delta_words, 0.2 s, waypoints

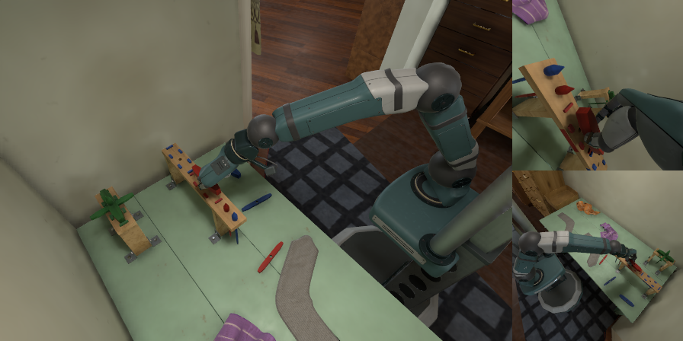R -129 637 472, -33 85 40, -77 1 -64, 9, tips 15 30 124, 16 64 125, 7 45 63. Base. Camera 854, 0 78 62, 100 0 0

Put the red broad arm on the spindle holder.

R left 5 down 8 near 1 ccw 1 tipleft 1 close 9t501511497i501489497m500500500 B500500499
